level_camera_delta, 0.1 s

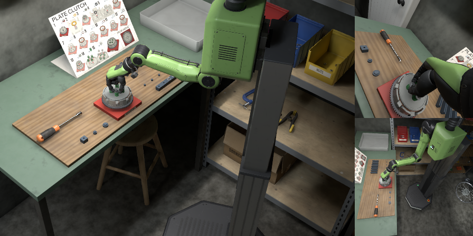R -206 1347 1582, 1 100 4, -98 0 22, 5, tips 15 34 125, 16 63 125, 7 44 69, -10 41 61. Base. Camera 2317, 3 69 73, 100 -4 0

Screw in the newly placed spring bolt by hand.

R499500500500500500495t500503499i500498499m500500500r500501500
